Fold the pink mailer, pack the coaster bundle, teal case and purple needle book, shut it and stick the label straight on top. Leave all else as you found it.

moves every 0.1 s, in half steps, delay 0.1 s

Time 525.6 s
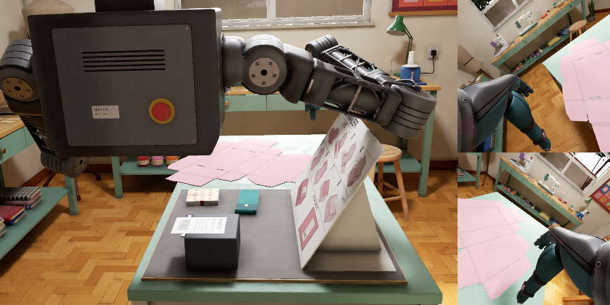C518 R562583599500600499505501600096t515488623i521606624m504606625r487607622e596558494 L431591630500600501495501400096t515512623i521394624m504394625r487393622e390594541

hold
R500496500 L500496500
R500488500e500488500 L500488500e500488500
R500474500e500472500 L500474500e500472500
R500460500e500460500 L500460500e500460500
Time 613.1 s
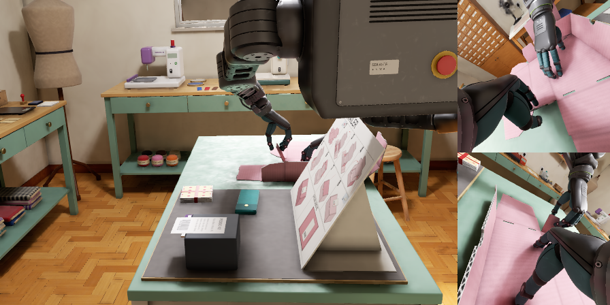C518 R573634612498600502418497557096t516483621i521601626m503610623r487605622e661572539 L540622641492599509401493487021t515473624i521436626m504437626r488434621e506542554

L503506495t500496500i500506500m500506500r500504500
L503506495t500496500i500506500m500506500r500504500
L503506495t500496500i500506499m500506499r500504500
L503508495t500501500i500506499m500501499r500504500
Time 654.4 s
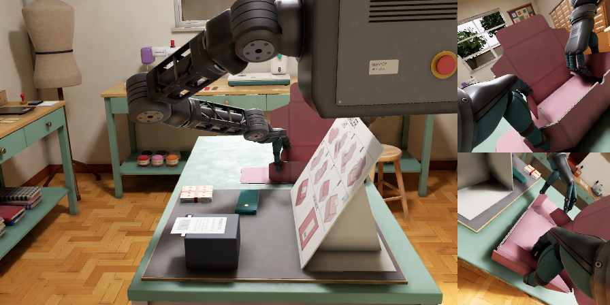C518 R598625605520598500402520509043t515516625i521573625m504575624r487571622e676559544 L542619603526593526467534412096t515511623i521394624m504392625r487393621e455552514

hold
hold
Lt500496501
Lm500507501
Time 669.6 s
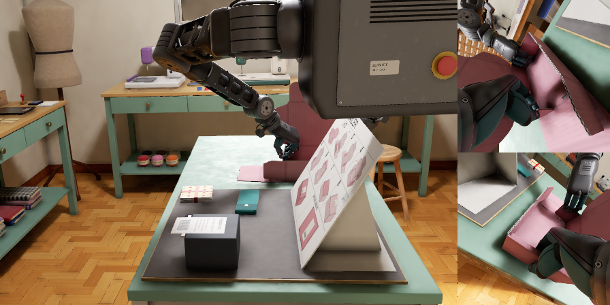C518 R601630603524597498403524508004t514539623i518558624m504558622r487558620e675560543 L544622614492589546400494494000t514462623i520451623m505447625r487444621e469526543

hold
hold
R504502498502500515500t501523490i502483493m500490494r500499499
R507500497504502528500t501521491i502484494m500490495
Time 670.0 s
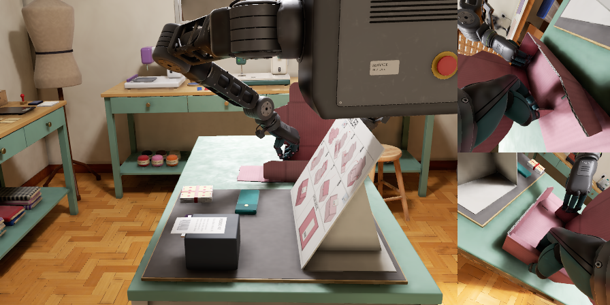C518 R601630603524597498403524508004t514539623i518558624m504558622r487558619e675560543 L544622614492589546400494494000t514462623i520451623m505447625r487444621e469526543

R508498495504504535500i502486494 L493514496
R507498497505504538500t501519492i501487495m501491496
R507498497506502539500r500499499
R507498497505502538500t502518493i500489496m501491496
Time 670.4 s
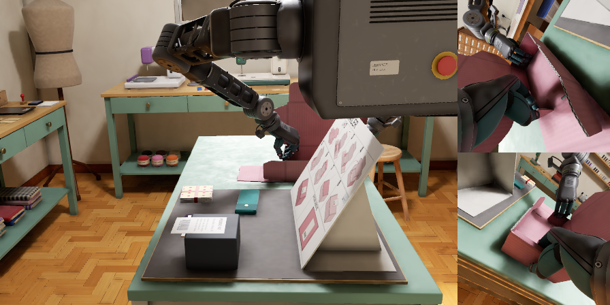C518 R601630603501600500401501510004t514539623i521558624m503558622r487559619e681563537 L544623614492589546400494494000t514462623i520451623m505447625r487444621e469526543

R504498498505504538500t502517493m501491495
R504500498505504538500t502516494r500498499
R504500498505504538500e502524466
R503500499506504536500
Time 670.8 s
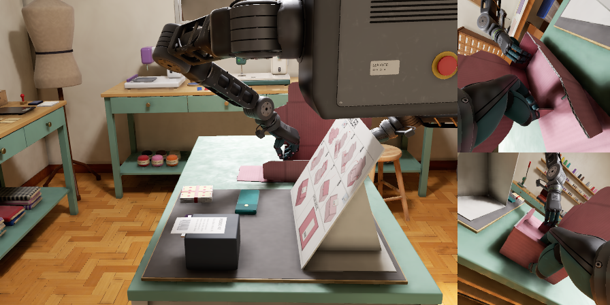C518 R602629603474597503404474512004t514540622i521559625m504560623r487562620e684567529 L544623614492589546400494494000t514462623i520451623m505447625r487444621e469526543

R503500499506504529500
R504502498505502522500t503519493i499491497r501498499
R504506498503500514500
R504508498t504521492i500493498m500493496 Lt508468484i500518490r501504499
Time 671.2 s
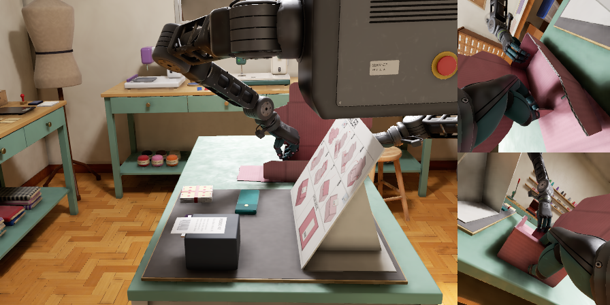C518 R601629603457590507411457513007t513536624i521558624m504558623r487561620e683571524 L544623614492589546400494494000t514462623i520451623m505447625r487444621e469526543

R502508497500498507500
R502508497
hold
R502508497
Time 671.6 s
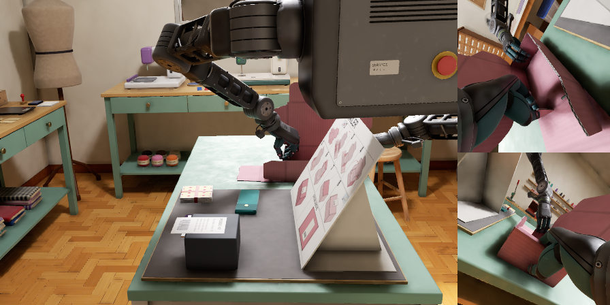C518 R601629603456590507411456513008t513537623i522560624m503558623r487561620e683572524 L544623614492589546400494494000t515462623i520451623m505447625r488444621e469526543

hold
R502510497
R502512497
R502514497501500506500
R500516496t505520493m501493496
R500518496500498504500
R500520496500498504500
Rt504525489i498486495m500496499r501500501
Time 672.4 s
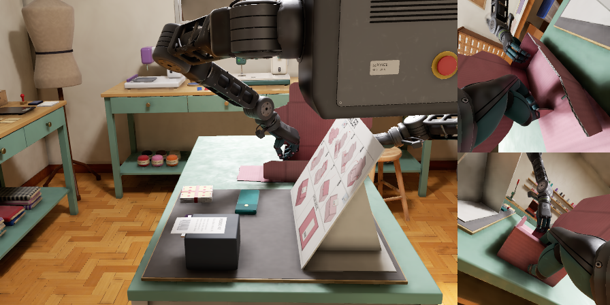C518 R601630604457590507411456513008t514537623i522560624m504558623r487562620e683572524 L544623614492589545400494494000t515462623i520451623m505447625r488444621e469526543

hold
hold
hold
R499522494r500498500
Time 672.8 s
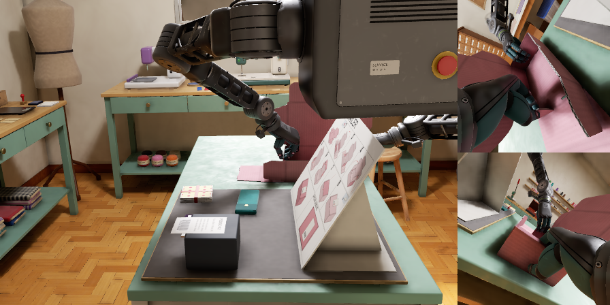C518 R602630604458590507411457513006t514538623i522559623m504559623r488562621e683571524 L544623614492589545400494494000t515462623i520451623m505447625r488444621e469526543

R499524494
R499526494500498504500
R499528494t504523490r500497499
R499530494498498503500
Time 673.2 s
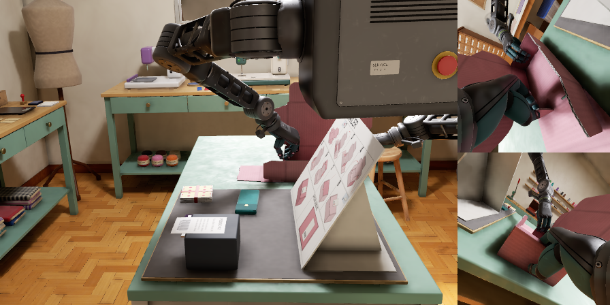C518 R602630604458590508410457513006t514538623i522559623m504559624r488562621e683571524 L544623614492589545400494494000t515462623i520451623m505447625r488444621e469526543

R497532493
hold
hold
hold
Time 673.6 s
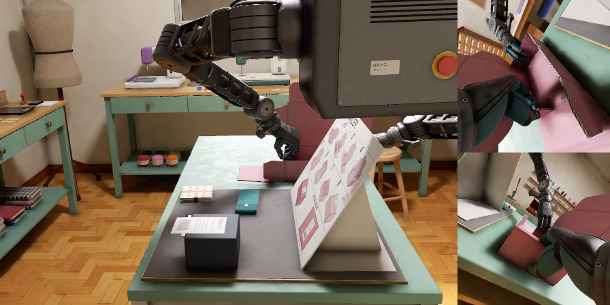C518 R602630604458591507410458513006t514538622i522559623m504559624r488562621e683571525 L544623614492589545400494494000t515462623i520451623m505447625r488444621e469526543

R498532492
R498534492498500503500
R498536492
R498538492
R497540489498498503500
hold
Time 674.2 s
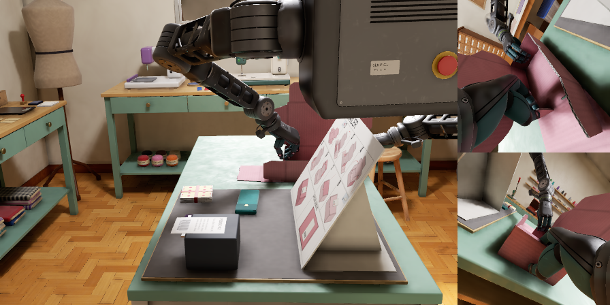C518 R602630604459591507410458513006t514539622i522559623m504559624r488562621e683571524 L544623614492589545400494494000t515462623i520451623m505447625r488444621e469526543

R497540489
hold
hold
hold
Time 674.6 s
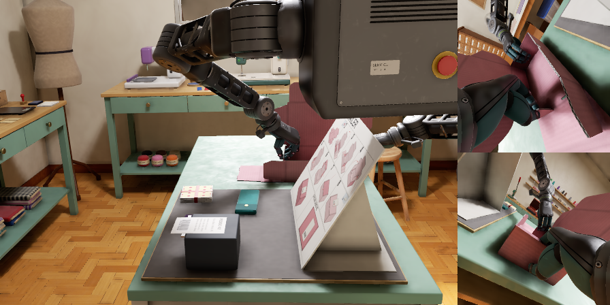C518 R602630604459591507410459513006t514539622i522559624m504560624r488562621e683571525 L544623614492589545400494494000t515462623i520451623m505447624r488444621e469526543

R497542489
R497544489499498502500 Lt508468484i499519489m500510495r500503499
hold
R496546488
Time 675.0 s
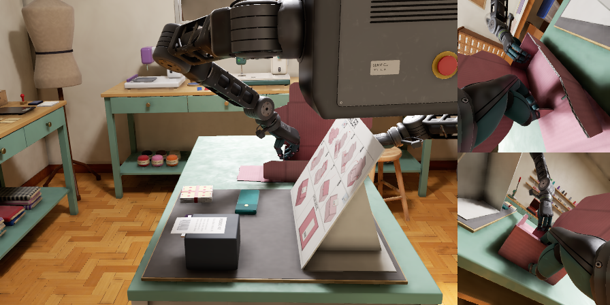C518 R602630604460591508410459513005t514539622i522560624m504560624r488562621e683571525 L544623614492589545400494494000t515462623i520451623m505447624r488444621e469526543

R497546486496500502500 Li498518490
R497548486
hold
hold
